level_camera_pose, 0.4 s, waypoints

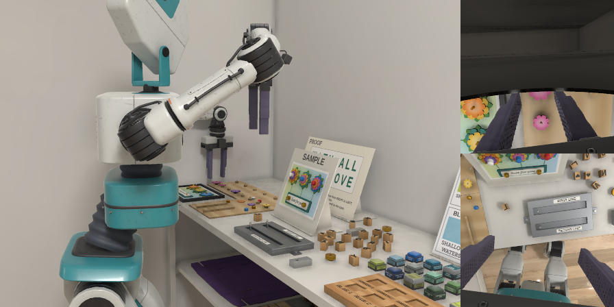R 81 144 1434, 0 100 0, 16 0 -99, 128. L -58 406 2062, -3 100 5, 85 0 53, 50. Base. Camera 448, 0 15 99, 100 0 0
R520536608500600500516500401128 L486602766497600505585500553050 B500500500

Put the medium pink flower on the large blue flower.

L486603767497600506586499552050
